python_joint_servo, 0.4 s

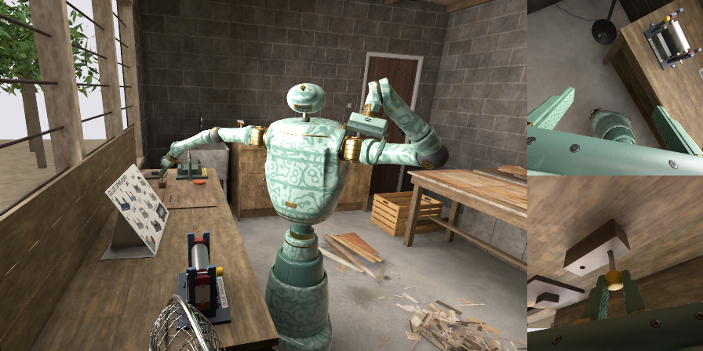R joints 101 99 -137 37 137 -36 4, 141 -924 99, 21 -53 -82, 92 39 -2, 20. L joints 103 71 -47 120 -132 143 1, 378 329 442, 40 -13 -91, 5 -99 16, 110. Torso joints 368. Base. Camera 1305 569 616, -82 -51 -27, -54 84 4
right.servo_j([1.764, 1.731, -2.400, 0.641, 2.386, -0.628, 0.075])
right.gripper.move(0.020)
left.servo_j([1.797, 1.239, -0.822, 2.087, -2.303, 2.501, 0.010])
left.gripper.move(0.110)
torso.move(0.368)
base.move(0.000, 0.000, 0.000)

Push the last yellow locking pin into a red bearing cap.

right.servo_j([1.561, 1.808, -2.028, 0.754, 2.155, -0.712, 0.233])
right.gripper.move(0.000)
left.servo_j([1.795, 1.241, -0.821, 2.088, -2.302, 2.499, 0.009])
